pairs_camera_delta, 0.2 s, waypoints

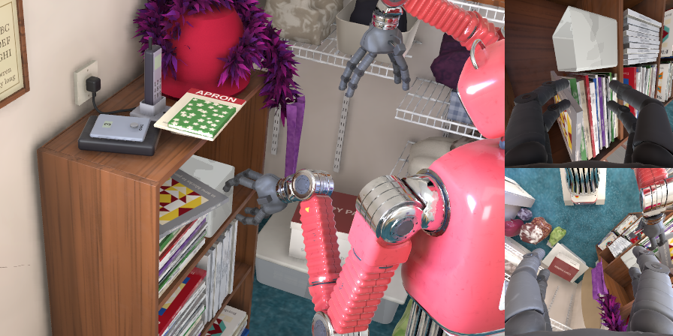R 285 -193 1848, -7 85 52, -93 14 -35, 126, tips 18 -74 147, 18 74 147, -18 74 147, -18 -74 147. L -33 77 1944, -72 16 68, 38 90 19, 59, tips 18 38 146, 18 -37 146, -18 -38 147, -18 38 146. Camera 1263, 7 -85 -52

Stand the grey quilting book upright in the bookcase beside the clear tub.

R: position x=+0 y=+0 z=-1 rotation rx=+0.1 ry=+0.0 rz=+0.0 ring ring_x=+0 ring_y=+0 ring_z=+0 | L: position x=-13 y=+2 z=-17 rotation rx=+5.9 ry=-2.6 rz=+7.0 grip=-21 thumb thumb_x=+0 thumb_y=-11 thumb_z=+0 index index_x=+0 index_y=+12 index_z=+0 middle middle_x=+0 middle_y=+11 middle_z=+0 ring ring_x=+0 ring_y=-12 ring_z=+0
